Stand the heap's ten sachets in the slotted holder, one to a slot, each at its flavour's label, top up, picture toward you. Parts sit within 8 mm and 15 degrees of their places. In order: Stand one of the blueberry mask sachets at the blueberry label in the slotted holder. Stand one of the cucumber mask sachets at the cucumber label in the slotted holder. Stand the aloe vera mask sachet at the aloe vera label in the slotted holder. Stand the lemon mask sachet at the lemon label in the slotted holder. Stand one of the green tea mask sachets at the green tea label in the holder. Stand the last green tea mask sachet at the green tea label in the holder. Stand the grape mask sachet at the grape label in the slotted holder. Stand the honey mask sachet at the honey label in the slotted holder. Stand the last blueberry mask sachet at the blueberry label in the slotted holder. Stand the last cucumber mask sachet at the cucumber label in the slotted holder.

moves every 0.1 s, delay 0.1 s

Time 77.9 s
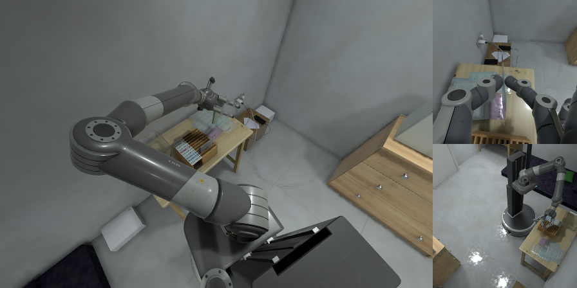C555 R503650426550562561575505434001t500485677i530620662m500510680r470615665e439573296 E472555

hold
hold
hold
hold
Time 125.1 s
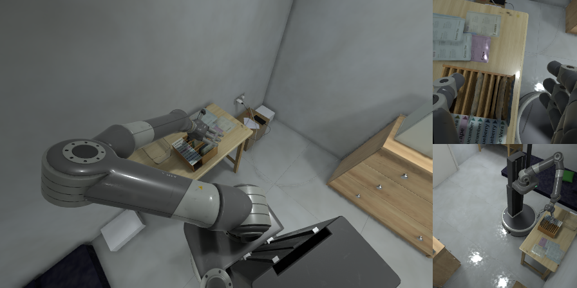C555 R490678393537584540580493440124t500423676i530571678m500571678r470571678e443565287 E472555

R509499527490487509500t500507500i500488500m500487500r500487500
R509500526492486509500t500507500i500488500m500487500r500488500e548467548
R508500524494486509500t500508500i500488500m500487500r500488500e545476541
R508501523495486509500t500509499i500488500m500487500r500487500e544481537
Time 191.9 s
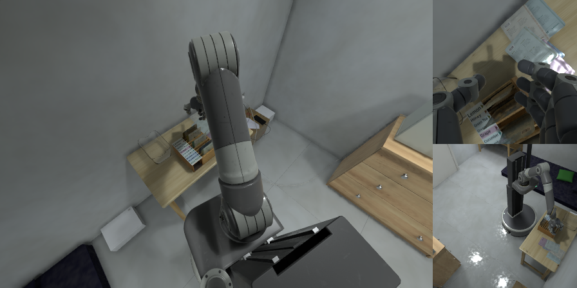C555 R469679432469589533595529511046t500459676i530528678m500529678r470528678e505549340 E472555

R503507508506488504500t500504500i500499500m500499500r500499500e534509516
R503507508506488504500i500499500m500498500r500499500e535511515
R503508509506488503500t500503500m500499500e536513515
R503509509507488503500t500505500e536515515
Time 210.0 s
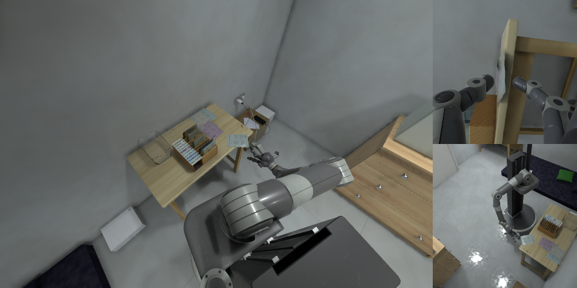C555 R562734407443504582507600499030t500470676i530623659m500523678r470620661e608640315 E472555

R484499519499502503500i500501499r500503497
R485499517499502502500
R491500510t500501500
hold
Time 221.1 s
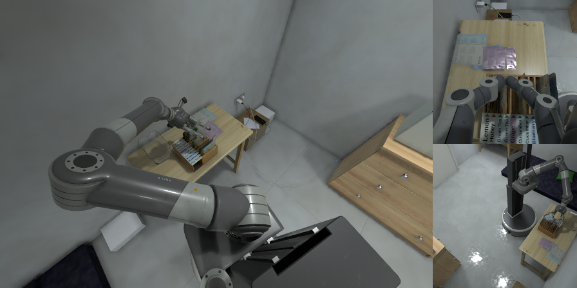C555 R466670406545575549570505428000t500489677i530618662m500511680r470618662e433580281 E472555

R501508500
R502507501
R503506503
R504504505
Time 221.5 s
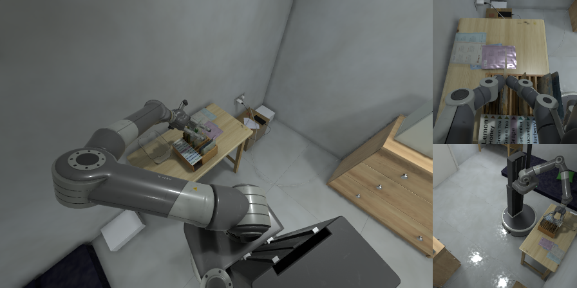C555 R466674406545575549570505428000t500489677i530618662m500511680r470618662e433582283 E472555

R505503505
R504503504
R503504502
R501506500
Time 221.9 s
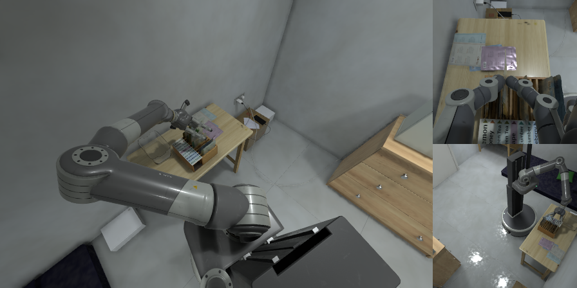C555 R468675408545575549570505428000t500489677i530618662m500511680r470618662e433582285 E472555

R500508498
R499509496
R497509493
R495509489
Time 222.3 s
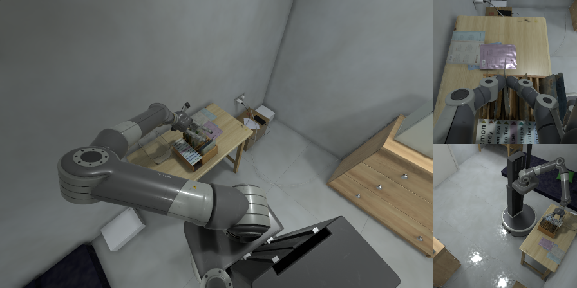C555 R467679406545575549570505428000t500489677i530618662m500511680r470618662e432584284 E472555

R494509488
R496506493
hold
hold
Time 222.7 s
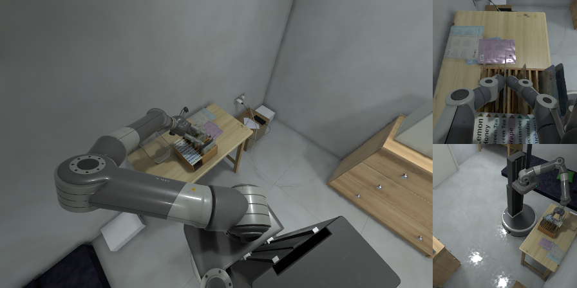C555 R466682403545575549570505429000t500489677i530618662m500511680r470618662e431586281 E472555

hold
hold
hold
Rm500493497
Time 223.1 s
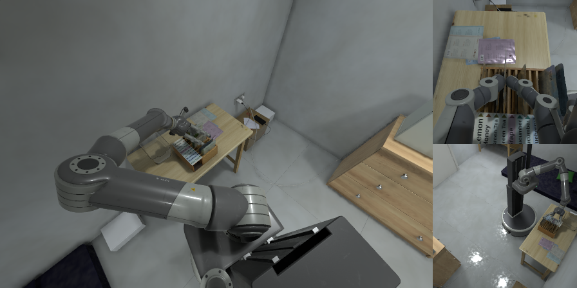C555 R466682403545575549570505428000t500489677i530618662m500511680r470618662e431586281 E472555

Rt500501498i500501499m500496497r500501499
Rt500496499i500504497m500501498r500504497
Rt500492499i500506495m500506498r500506495
Rt500492499i500506495m500507499r500506495
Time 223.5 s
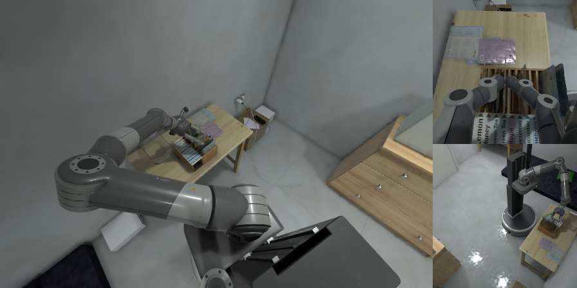C555 R466682403545575549570505429003t500486676i530621660m500512678r470621660e431586281 E472555

Rt500494500
hold
hold
R500498499
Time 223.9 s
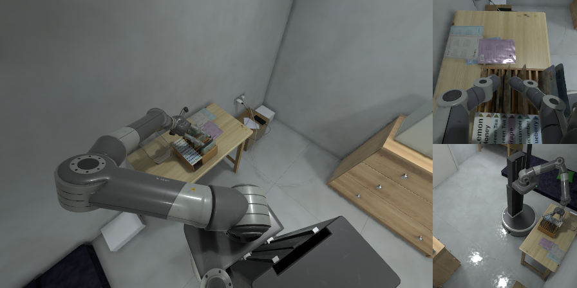C555 R466682403545575549570505429014t500481676i530624657m500518678r470625657e431586281 E472555

R500487499
R500475500
R501480500
R501493500
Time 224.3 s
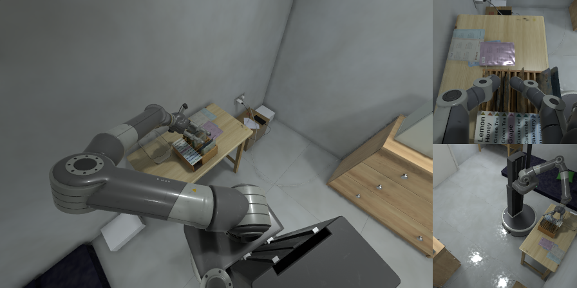C555 R466674403545575549570505429014t500480676i530625657m500518678r470625657e432582279 E472555

R500499501500500500500
R500500500
hold
hold
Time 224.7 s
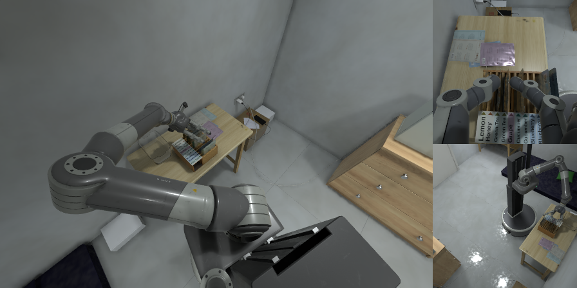C555 R466674403545575549570505429014t500480676i530625657m500518678r470625657e433581279 E472555

Rt500491503i500496503m500509503r500496503
Rt500472508i500486511m500530507r500486511
Rt500444505i500475517m500545506r500475517
Rt500436498i500471517m500554500r500471517
Rt500450493i500477512m500544495r500477512
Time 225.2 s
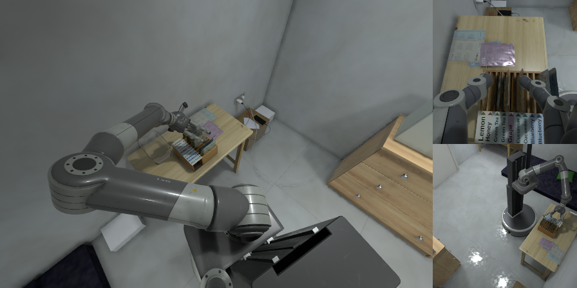C555 R466674403545575549570505429080t500448684i530608669m500551685r470608669e433582279 E472555

Rm500530494
Rt500486495m500516495
hold
R500500501500499500500t500500499i500496501m500500499r500496501
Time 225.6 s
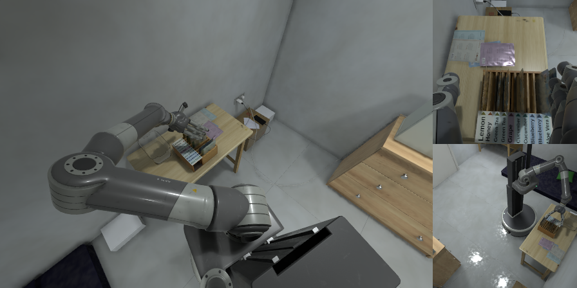C555 R466674403545575549570505429152t500409677i530591678m500588679r470591678e433582279 E472555

R503499505496494502500t500511499i500488500m500490499r500488500
R507499510491489504500i500488500m500489500r500488500
R510499514489487506500t500510499i500489499m500490499r500489499
R509499514489486507500t500508500i500489500m500489500r500489500
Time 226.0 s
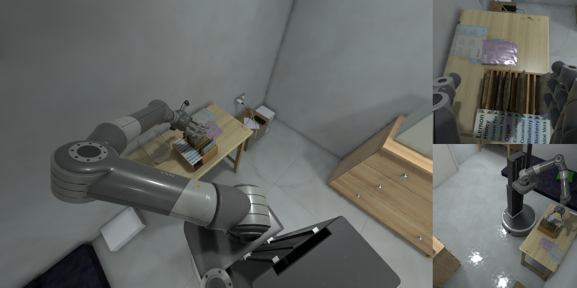C555 R467674406537580547577502437138t500418676i530579678m500579678r470579678e440568289 E472555

R507499514490486508500t500507500i500488500m500489500r500488500
R508499514491486508500t500507500i500488500m500488500r500488500
R509500514492485508500t500507500i500489500m500489500r500489500
R508501513493485508500t500507500i500488500m500489500r500488500
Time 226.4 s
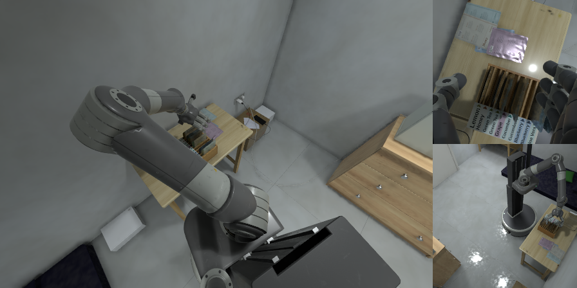C555 R470675412518590540589502455117t500426676i530565678m500566678r470565678e459552307 E472555

R507502512494486508500t500508500i500488500m500488500r500488500
R507504511495486508500t500509500i500488500m500488500r500488500
R507505510496487508500t500510500i500488500m500488500r500488500
R507505510498487507500t500510500i500488500m500488500r500488500
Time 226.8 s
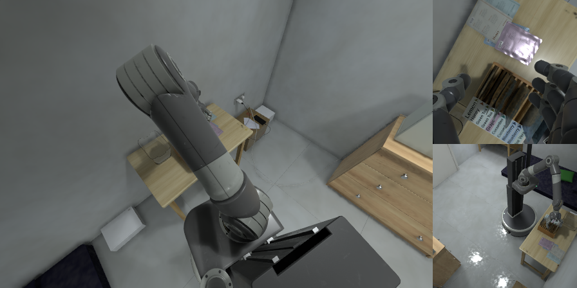C555 R473676417500594534596509475095t500434676i530552678m500552678r470552678e478546321 E472555

R506505510499487507500t500511500i500488500m500488500r500488500
R506506509499487507500t500511500i500488500m500488500r500488500
R506506509500487506500t500511500i500488500m500488500r500488500
R506506509501487506500t500511500i500488500m500488500r500488500
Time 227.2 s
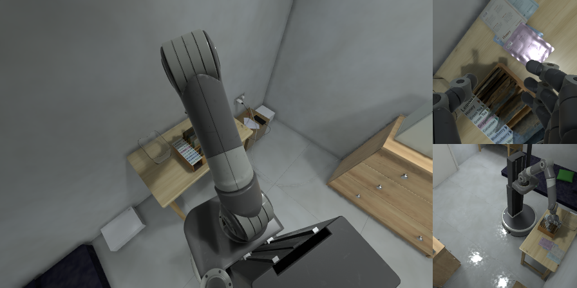C555 R475678422485594531598517494070t500446676i530538678m500539678r470538678e494545330 E472555

R506507509502488505500t500511500i500490500m500489500r500489500
R506508509503488505500t500512500i500495500m500494500r500495500
R505508508504488505500t500512500i500496500m500495500r500496500
R506508508504488505500t500513500m500498500
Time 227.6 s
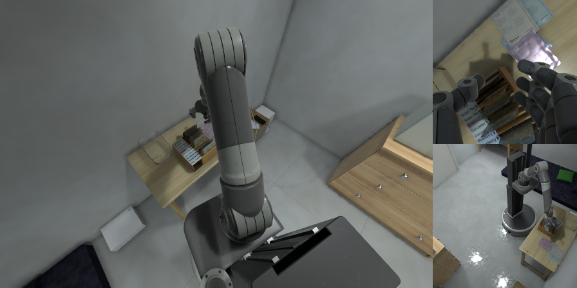C555 R477681426473591531596524514046t500458676i530527678m500528678r470527678e508547338 E472555

R505508507505488504500i500499500m500499500r500499500
R505509507506488504500t500502499i500499500m500499500r500499500
R505510507506488504500t500504499
R506510508506488503500
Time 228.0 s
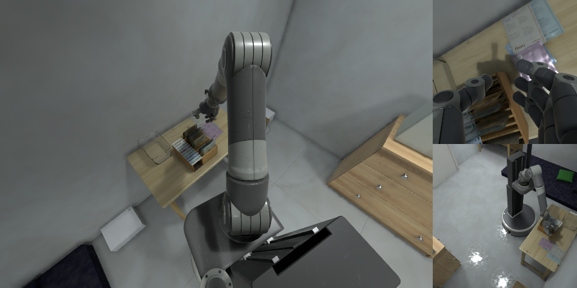C555 R479684430462587532590527533035t500467676i530526678m500526678r470526678e524551344 E472555

R505510508507487503500
R504511508507487504500
R506512508508488504500t500501500
R506512508509487503500
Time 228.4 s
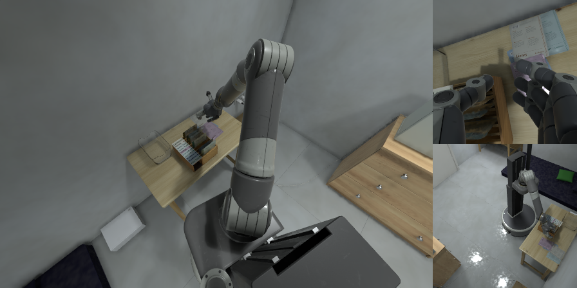C555 R481689433452582533581526553032t500470676i530525678m500525678r470525678e539560350 E472555

R506513508509487503500
R505514509510486503500t500502500
R506515511511486503500t500501500
R507515511511486504500
